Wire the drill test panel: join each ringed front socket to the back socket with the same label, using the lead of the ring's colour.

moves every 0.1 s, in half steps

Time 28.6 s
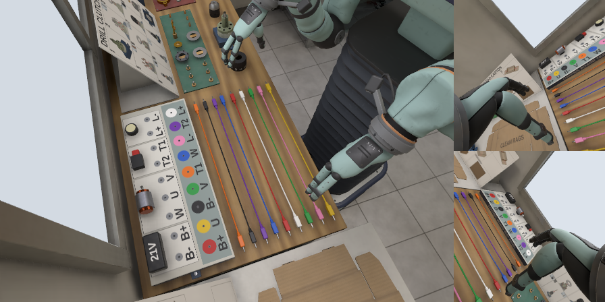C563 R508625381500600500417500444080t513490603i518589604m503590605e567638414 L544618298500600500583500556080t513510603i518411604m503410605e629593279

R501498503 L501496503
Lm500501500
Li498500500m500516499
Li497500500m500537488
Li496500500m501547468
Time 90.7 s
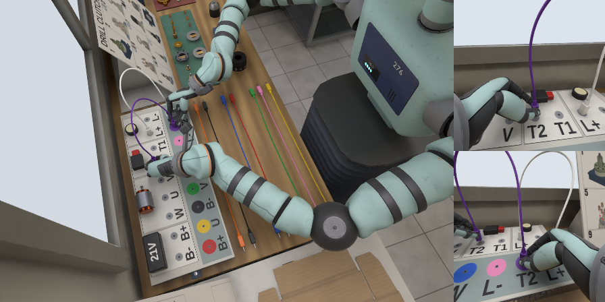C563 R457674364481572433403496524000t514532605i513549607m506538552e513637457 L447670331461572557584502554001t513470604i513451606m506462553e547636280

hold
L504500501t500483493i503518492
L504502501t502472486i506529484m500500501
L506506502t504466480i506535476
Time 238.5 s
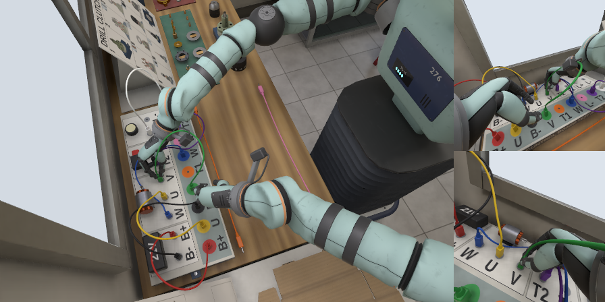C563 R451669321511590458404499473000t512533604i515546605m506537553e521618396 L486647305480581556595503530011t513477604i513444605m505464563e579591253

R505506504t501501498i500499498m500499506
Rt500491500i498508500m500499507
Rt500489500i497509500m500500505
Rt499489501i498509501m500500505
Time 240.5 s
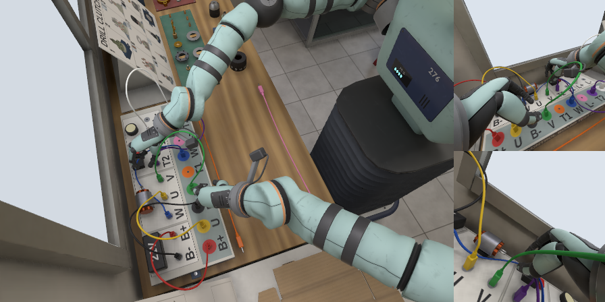C563 R442661324474591468410465475011t513523604i513556605m506536563e520607400 L486647305481581556595503530011t513477604i513444605m505464563e579591252

R484484503497504535500
R486490504497504535500
R488496505499504531500
R493498502497502522500
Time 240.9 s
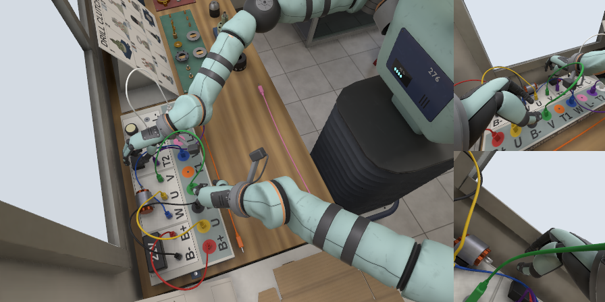C563 R438659325452581468420444478011t513523604i513556605m506536563e519613402 L486647305481581556595503530011t513477604i513444605m505464563e579591252

R497496501497502516500
hold
hold
hold
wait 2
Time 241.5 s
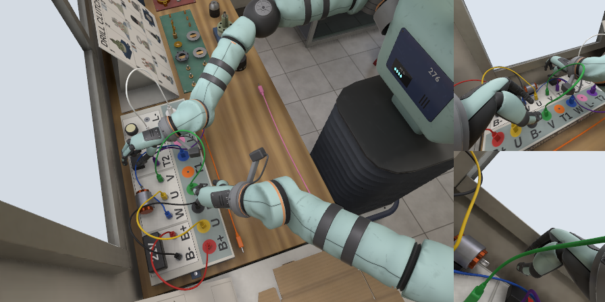C563 R437659324446577467424438479011t513523604i513556605m506536563e519616402 L486647305481581556595503530011t513477604i513444605m505464563e579591252

R501498504
hold
hold
hold
R504494508501502503500e501496496
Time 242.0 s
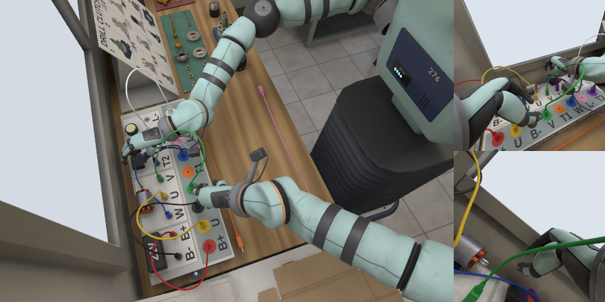C563 R436659325446577467424438479011t513523604i513556605m506536563e519616402 L486647305481581556595503530011t513477604i513444605m505464563e579591252

R508490515504504508500
R512482529505506512500
R515476538506510514500
R520476544510512516500
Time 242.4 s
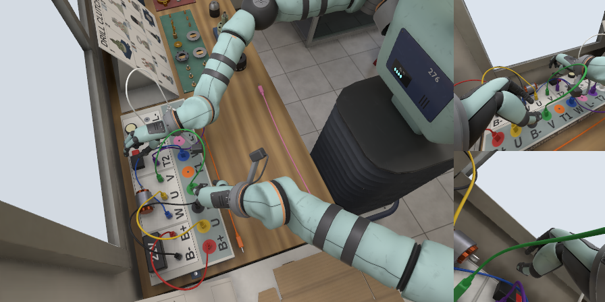C563 R438656330438574473428433481011t513523604i513556605m506536563e518614408 L486647305481581556595503530011t513477604i513444605m505464563e579591252

R525478548512512516500
R530482550513514511500e497486535
R536488551516514503500e499480531
R539492550516514497500
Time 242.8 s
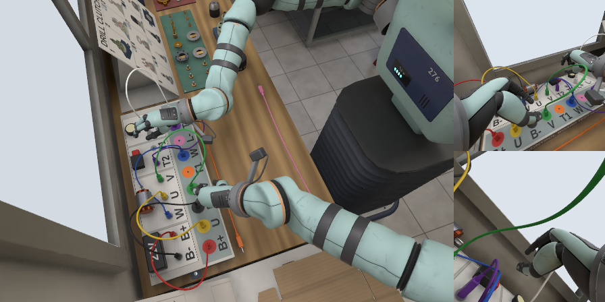C563 R444652341431571487432429481011t513523604i513556605m506536563e517611417 L486647305481581556595502530011t513477604i513444605m505464563e579591253

R536494545516514497500
R527498534511512497500
R517498520507508498500
R510498509
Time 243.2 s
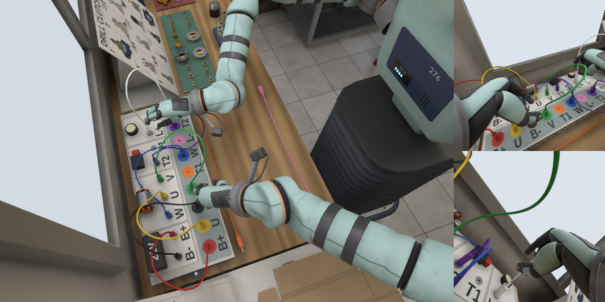C563 R450652349431573498429432481011t513523604i513556605m506536563e518609422 L486647305481581556595503530011t513477604i513444605m505464563e579591253

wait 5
R502496501
hold
R502496501
hold
hold
R508494507505500497500t500494500i500506500 L506496502496500499500t500506500i500494500
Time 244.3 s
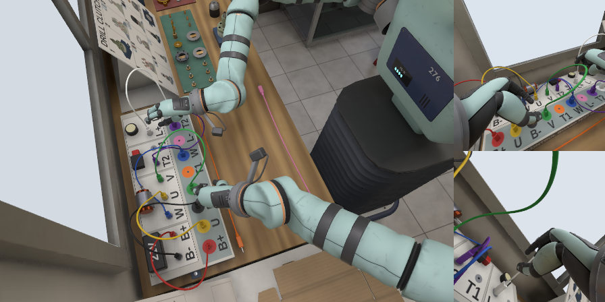C563 R450652350432573499429433480011t513523604i513556605m506536563e518609422 L486647305481581556595503530011t513477604i513444605m505464563e579591253

R517490514511502493500t500489500i500511500 L511496499492500498500t500511500i500489500
R528486524516506488500t500484500i500516500e500474506 L517498499487500496500t500516500i500484500
R538484531524506484500t500484500i500516500e501468509 L525500500479500493500t500516500i500485500
R542484539527508481500e504466514 L533500496474498490500
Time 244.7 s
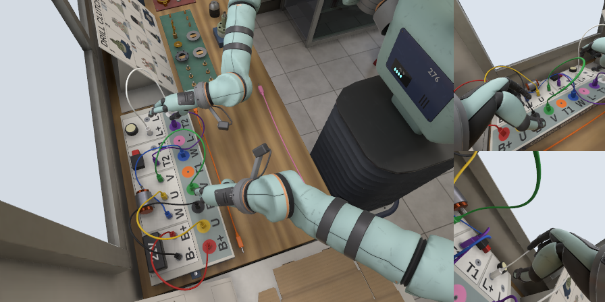C563 R456650355438578510423442474033t513508605i513572606m506536563e518604425 L489648304483587547596502529033t512492605i513429606m505463563e580588253

R543484543528508479500 L536500493468498488500
R542492547528508479500 L539506489466500489500
R539500550527508481500 L540508487466500489500i500499500
R539504550527508481500 L538510487464498487500
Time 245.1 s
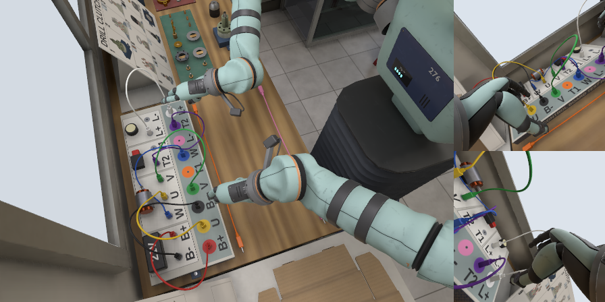C563 R465649365450581530414459469042t513502604i513577606m506536563e519598430 L497650301491597524595502530041t513498605i513424605m505463563e581582255

R537506549527508481500 L538512487464498487500
R530508543522506484500 L536514486464498487500
R525510533519504487500 L530516486464498487500e482480530
R523514528516506488500 L524518484466500487500e476486535
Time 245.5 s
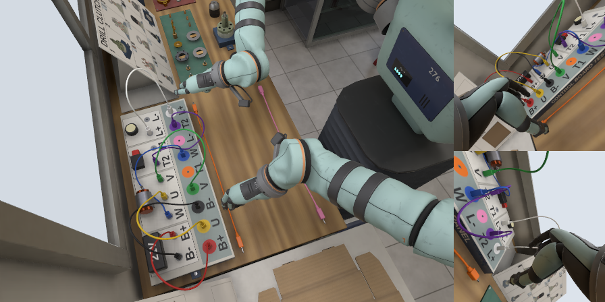C563 R472652375461580546409475467042t513502604i513577606m506536563e520595433 L505653296500600497595501531042t513498605i513424606m505463563e578577260

R519518525514506490500 L517520485466500489500e473490538
R516524522513504492500e499502491 L512522483464498489500e468498542
R515530519514504490500 L507524483466498487500
R514534517514504490500 L505526485466498487500
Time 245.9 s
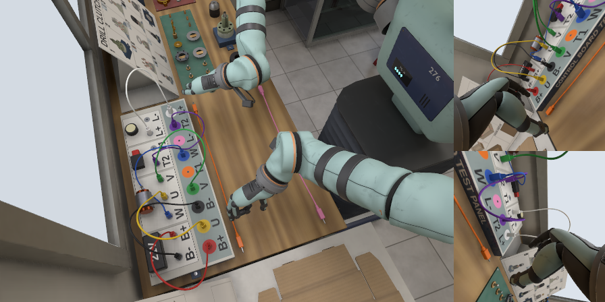C563 R475658381469577555406486468042t513502604i513577606m506536563e520595432 L508659292509595471595500531042t513498605i513424606m505463563e572576268

R514538515513504492500 L503528484466498489500
R509534511513504493500 L503532484466500489500
R506534508511502493500 L505538485466500489500
R504540501509502492500 L504542487468498490500
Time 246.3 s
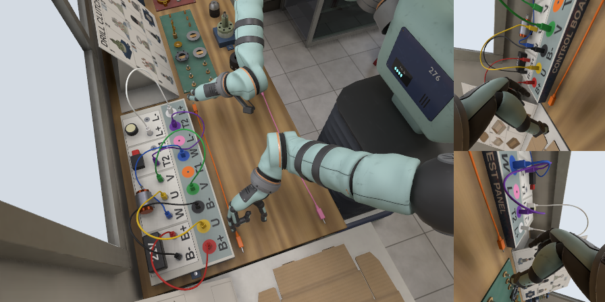C563 R477666383475573563405494469042t513502604i513577606m506536563e519600429 L508666287518583447595500532042t513498605i513424606m505463563e564580279

R501542498508502494500 L506546489469498490500
R499534496508502496500 L504536493477500493500
R499520496 L503522497487500496500e485534514
R503508499501500498500 L503508497492500498500
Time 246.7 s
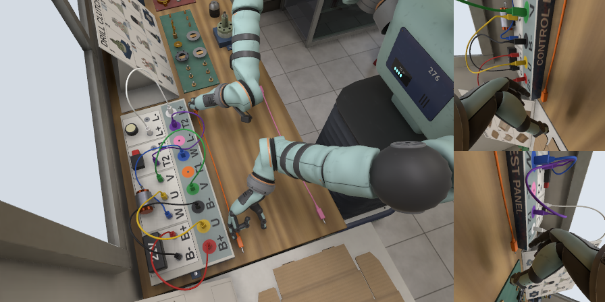C563 R476674383479571567404499471042t513502604i513577606m506536563e518605425 L509674285523571434594500533042t513498605i513424606m505463563e559588286

L504500499
hold
hold
hold
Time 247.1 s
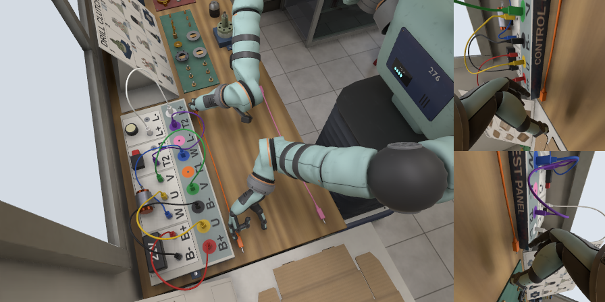C563 R477675383479571567404500471042t513502604i513577606m506536563e518605425 L509675285523570433594500533042t513498605i513424606m505463563e559588286

hold
hold
L503496499
L501496496
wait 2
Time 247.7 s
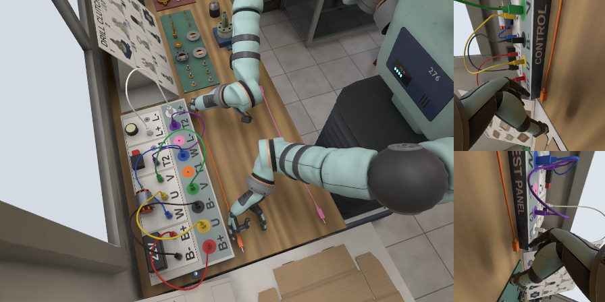C563 R477675383479571567404500471042t513502604i513577606m506536563e518605425 L509675284523570433594500533042t513498605i513424606m505463563e559589286

hold
R502500501t500499500i500501500 L502502501
R502508501 L502508501
R502516501t500499500 L502518501
R502524501 L503526499
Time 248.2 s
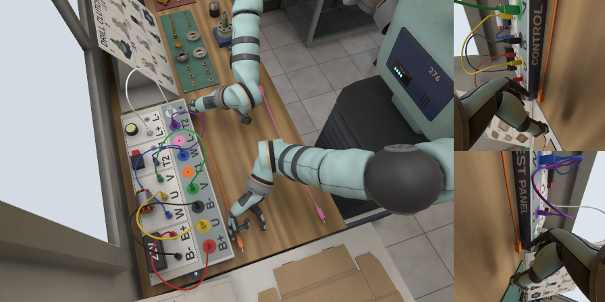C563 R477677383479571567404500471044t513501604i513578606m506536563e518607425 L509677285523570433594500533042t513498605i513424606m505463563e558591286

R504526501 L504526499
R504520499 L504522501e496532492
R503512499 L502514501e498532487
R503506499 L503506499e500522487
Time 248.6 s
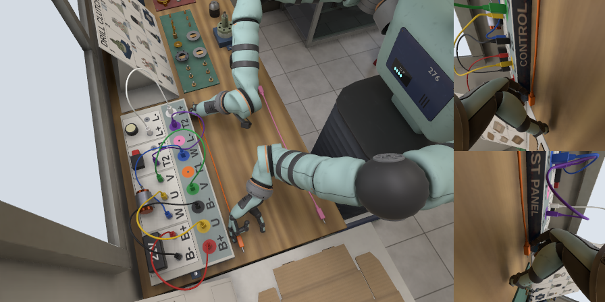C563 R477682383479571567404500471044t513500604i513578606m506536563e518610424 L509683285523570433594500533042t513498605i513424606m505463563e557596285

hold
hold
hold
hold
R502496501t500503500i500498500 Lt500498500i500502500
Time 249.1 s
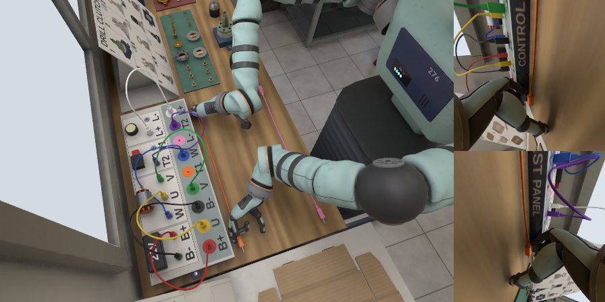C563 R477683383479571567404500471044t513500604i513578606m506536563e517611424 L509683285523570433594500533042t513498605i513424606m505463563e557597284

Rt500508500i500493500 Lt500492500i500508500
Rt500512500i500489500 Lt500489500i500511500
Rt500511500i500489500 Lt500489500i500511500
Rt500510500i500489500 Lt500491500i500511500
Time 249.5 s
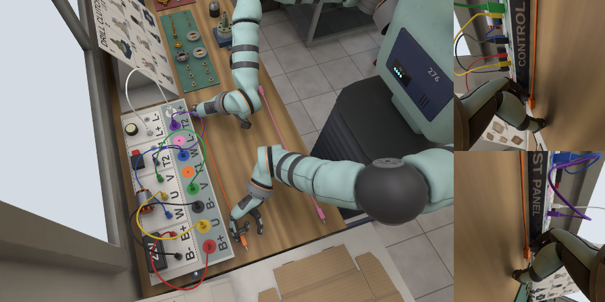C563 R477683383479571567404500471029t513511605i513568606m506536563e517611424 L509683285523570433594500533027t513488605i513434606m505463563e557597284

Rt500509500i500488500 Lt500491500i500511500
Rt500508500i500494500 Lt500492500i500506500
Rt500504500i500496500 Lt500500499i500504499
Rt500503499i500494498m500500499 Lt501495499i501508498m500500498
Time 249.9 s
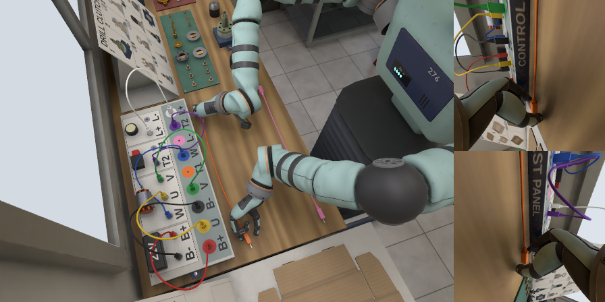C563 R477683383479571567404500471015t513520605i513558606m506536563e517611424 L509683285523570433594500533014t513480605i513443605m505463563e557597284

Rt500501500i500497500 Lt500497500i500501500m500500499
Rt500501500i500497500 Lt500496500i500503500
Rt500506499i501494499m500500499 Lt501492498i501507498m500500498
Rt500501500i500499500m500500501 Lt500499500i499500500m500500501
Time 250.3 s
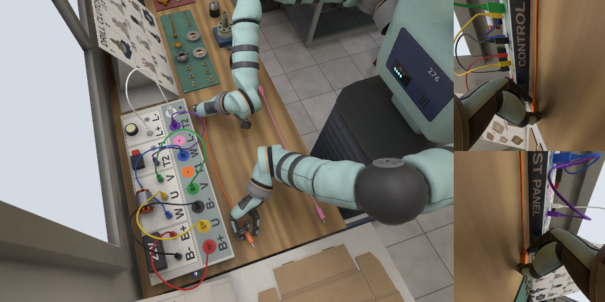C563 R477683383479571567404500471010t513522604i513553605m506536562e517611424 L509683285523570433594500533007t513476604i513448605m505464561e557597284

Rt500501500i500502500 Lt500501501i500496501
Lt499503501i499494501
hold
hold
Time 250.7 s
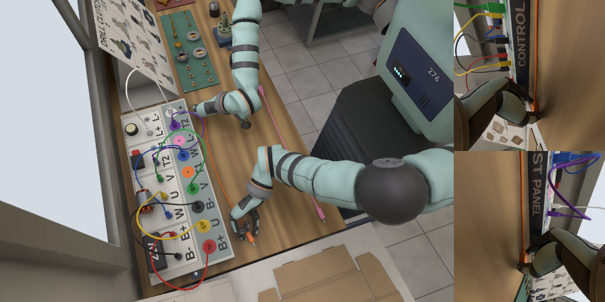C563 R477683383479571567404500471010t513523604i513555605m506536563e517611424 L509683285523570433594500533010t513477604i513444605m505463562e557597284

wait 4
R504496501 L504496501
R506496502 L506496502
hold
hold
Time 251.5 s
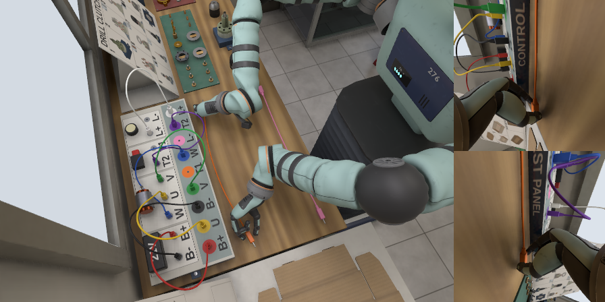C563 R477683383479571567404500471010t513523604i513555605m506536563e517610424 L509683285523570433594500533010t513477604i513444605m505463562e557597284

hold
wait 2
R503498499502504501500 L502498501500496500500
R501498498502510501500 L499498502500492500500
R499500496500516500500 L499500502500486500500
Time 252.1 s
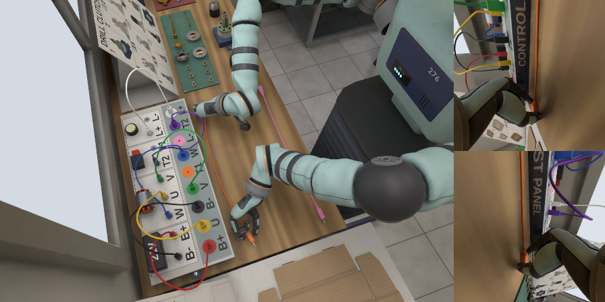C563 R477683383483570569403500476010t513523604i513555605m506536563e517611422 L509683285526570434593500537010t513477604i513444605m505463562e557597285

R495500494499520502500 L499500502500482500500
R497500497499518502500 L499500502502484501500
R499498497500512500500 L499498502499490502500
R500498500500506500500i500501500 L499498502499496502500t501500500
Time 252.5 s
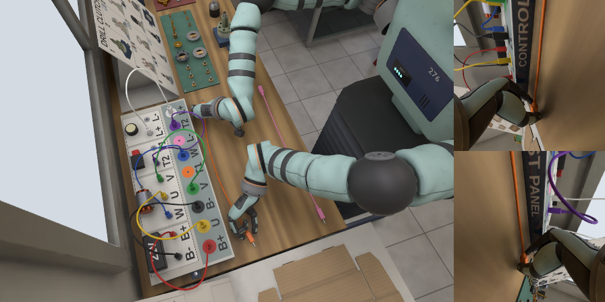C563 R476683382491571570401500487010t512523604i513555605m506536563e517612418 L509684286532571437589501546010t512477604i513444605m505463562e556599288

L500498500500498500500
hold
Lt502500500
Rt501502501i500500501 Lt501497500i500501500
Rt501504500i500497500 Lt501495500i500504500
Rt500505500i500496500
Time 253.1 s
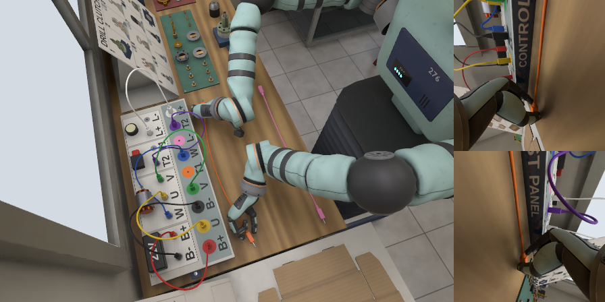C563 R476683382491571570401499487009t512524605i513555605m506536563e517612417 L508684286533571437588500547009t512476604i513445605m505463562e556600288

Rt500506500i500495500 Lt501495500i501504500
Rt501505500 Lt501496500i501505500
Rt501505500i501495500 Lt501496500
Rt501506500i501494500 Lt501495500i501506500
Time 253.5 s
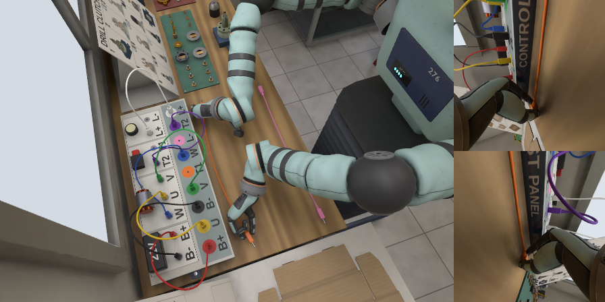C563 R476683382490571570401499487002t512529605i513552606m506536563e517612417 L508683286533571437588501547003t512471605i513447606m505463562e556600288

Rt501504499i501495499m500500499 Li501507500
Rt501509496i502490496m500500498 Lt501497499i501505498
Rt502513495i503485494m500500497 Lt501492497i502510496m500500498
Rt502513495 L504500499t502487495i503515494m500500497
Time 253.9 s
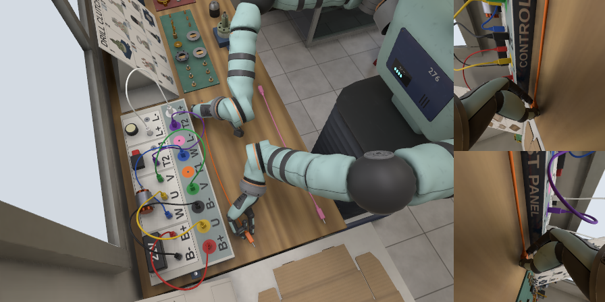C563 R476683382490570570401499487000t513531604i513551606m506536561e517612417 L508683286533571437588501547001t512470605i513449606m505463562e556600288

Rt501513495m500500497
R504500499i502485494m500500497 Lt501487495m500500497
Rt501512496 Lm500500497
Rm500500497
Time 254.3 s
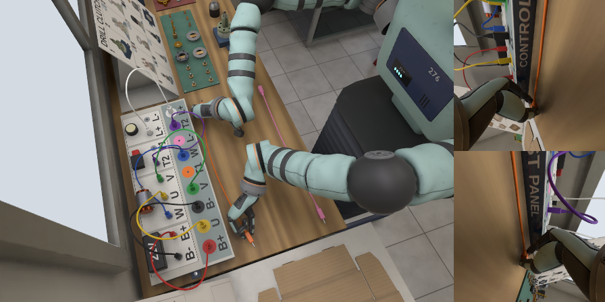C563 R476683382490570570401499487000t512531604i513550606m506537558e517612417 L508683286533571437588501547000t512468604i514449606m506463558e556599288

Lm500500497
hold
R506492502496500499500m500500498 L506494500504500501500
R510484503494502498500 L510486501508500502500t502488496m500500498
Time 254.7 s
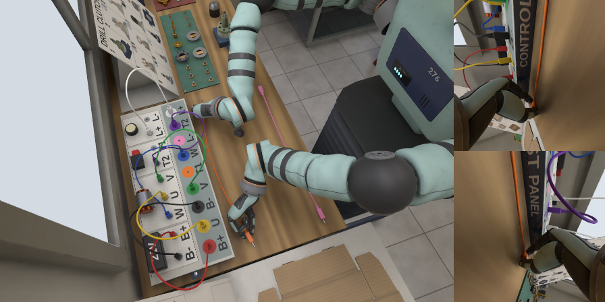C563 R476683383491571569401499487000t512531604i513550605m506537555e517612418 L509683286532571438588501547000t512468604i514449606m506463556e556599288

R515470507485502500500t502512496i502488496m500500498e500474525 L515472505512500508500t502490497i501513496m500500498
R520460510475504500500t501508498i501492498m500501498e503464545 L520460509521500513500t501494498i500509497
R521456513468504500500t501507498i501493498m500501499 L520456509529498515500i500508497m500499499
R517458512465504499500t501508497i501491497 L518458510530498518500t501492498i501509497
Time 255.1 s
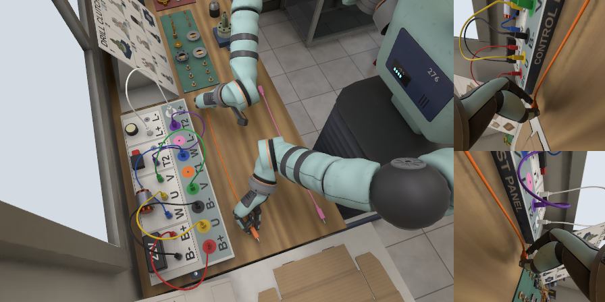C563 R480676384492582556401497490001t512530605i513550606m506538553e518605428 L512676287526583450588501547001t512470604i513450606m506463554e560590280

R514458509465506499500t502510497i502489497 L513460511530498518500t502490497i502510497
R510458507464506501500t502511496i502488496 L510458509531498516500t502488496i502511496
R509454505464506501500t502513496i502487495 L507454511531498516500t502487496i502512496
R507450504465504499500t501509498i501491497 L504452514530498518500t502486495i502514495
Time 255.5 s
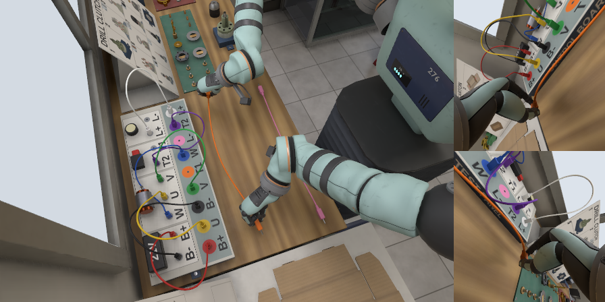C563 R482668385493595531400495495001t513530604i513550606m506538553e522600442 L513668291514595471587502549001t513470604i513450606m506462553e569582269

R506446502466504500500t501507498i501494498 L501448517530498518500t501490497i501510497m500500499
R503446499466504500500i501493498m500500501 L496444518532498519500t501494498i501506498
R497442495465506499500i501493498 L492440518532498519500m500500501
R490436491465506499500t501507498 L488434519531498516500i501507498
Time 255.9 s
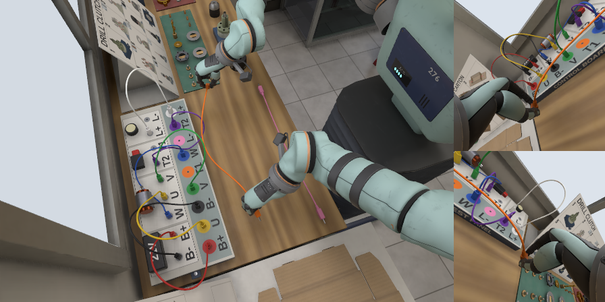C563 R482656384494600505400494500001t512530605i513550606m506538554e527595453 L512656296500600494586503550001t513470604i513450606m506462553e577578260

R481426481464504501500 L476426522530498518500
R471418472466504502500 L467418523530498518500
R464414468466504500500 L464416526531498516500t501493498
R459412464466504500500e497482489 L460414527528500517500
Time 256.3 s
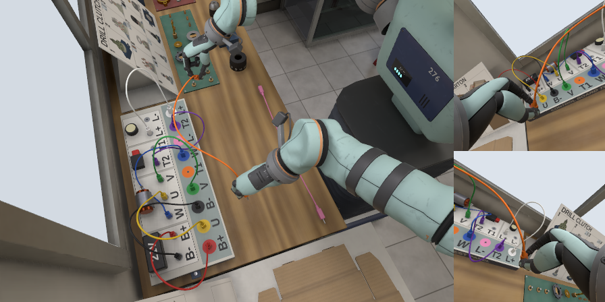C563 R476639377494598479400495504001t512530605i513550606m506538554e530592456 L504639302487598517585502552001t513470604i513449606m506462554e583575257

R458412460466504502500t501509497i502491497 L457414528528500517500t501492497i501509497
R455418456468504502500t501510497i502489496 L454420532528498517500t502490497i502511497m500500499
R445434449468506500500t501511496i502488496m500500499 L444434539528498517500t502489496i502512496e476500522
R437454440468504500500t502513495i502487495 L433452546528498517500t501488496i502513495
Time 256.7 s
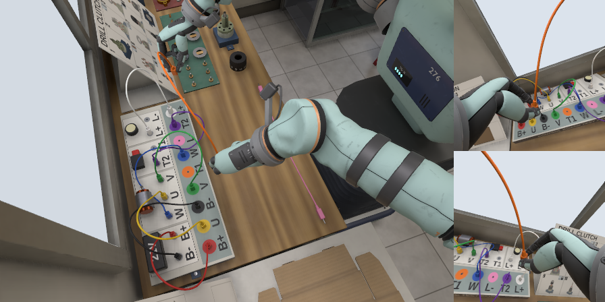C563 R465621366493589455400497509001t512530605i514550606m506538554e527589450 L493621310475589537585501553001t513470604i513450606m506462553e581573259

R430478436470504503500t502514495i502486495 L428476549524498516500t501486495i502514494
R427498433474504502500 L427498550521500513500
R433524435477504501500 L430522547519500512500t502486495
R443546442479504502500 L438546543519498514500i502513495
